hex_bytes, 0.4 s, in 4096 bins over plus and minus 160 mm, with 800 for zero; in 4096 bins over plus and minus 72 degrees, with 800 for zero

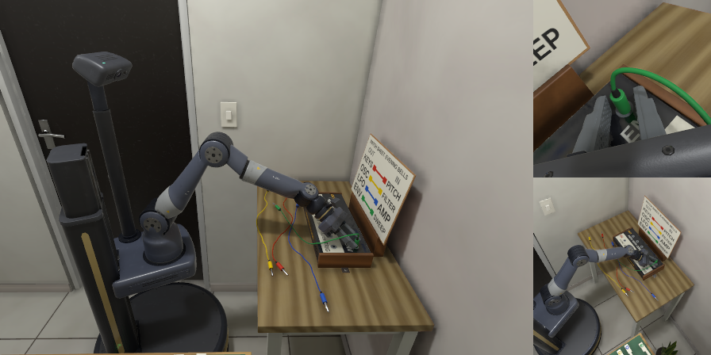R 312 625 763, 72 52 -46, -55 1 -84, 27. Base. Camera 696, 1 46 89, 100 -3 0

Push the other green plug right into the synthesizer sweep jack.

88E7EF5C57F97E0812C1B800800800
